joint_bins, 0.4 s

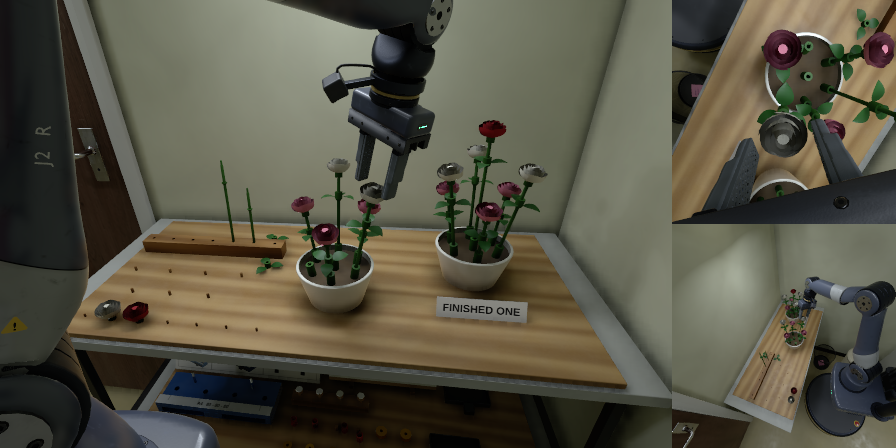R joints 48 28 76 12 79 2, 401 -309 269, 14 16 -98, 78 59 21, 49. Torso joints 523. Base. Camera -108 -255 477, 88 1 -48, -1 -100 -4

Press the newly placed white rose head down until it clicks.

129 127 125 128 132 128 28 128 128 128 128
